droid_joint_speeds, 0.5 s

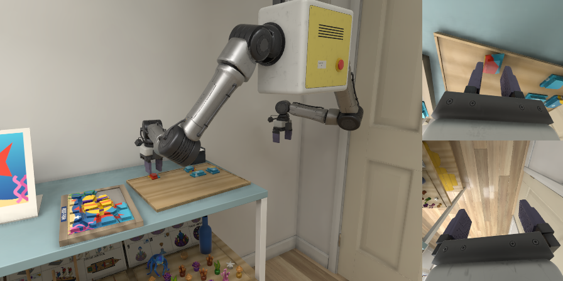R joints -8 38 -7 118 37 -101 22, 338 -356 940, 0 0 -100, 0 -100 0, 94. L joints 11 36 -18 95 36 -91 16, 456 368 909, 6 1 -100, -2 -100 -1, 36. Torso joints 520. Base. Camera -565 893 1287, 75 -62 -23, -64 -77 -2

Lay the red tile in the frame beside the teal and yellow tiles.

[0.00, 0.00, 0.00, 0.00, 0.00, 0.00, 0.00, 0.00, 0.00, -0.02, -0.03, -0.08, -0.02, 0.08, -0.04, 0.62, 0.000, 0.000, 0.000, 0.000]
